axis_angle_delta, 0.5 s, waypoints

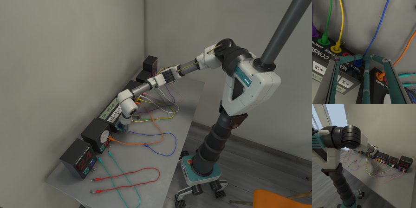R 623 -210 41, 23 -21 -95, 52 85 -6, 3, tips 0 -12 198, 1 0 197, 4 10 196. Base. Camera 576 497 1029, -18 -66 -73, -98 22 4

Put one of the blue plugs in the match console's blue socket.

position: 0.5 -0.6 0.2; rotation: -0.56 -0.83 -0.05 0.9; gripper: 5.3; thumb: 0.0 3.2 -1.4; index: -3.5 -2.0 -2.2; middle: 2.5 -2.7 -1.9
base: 0.0 0.0 0.0
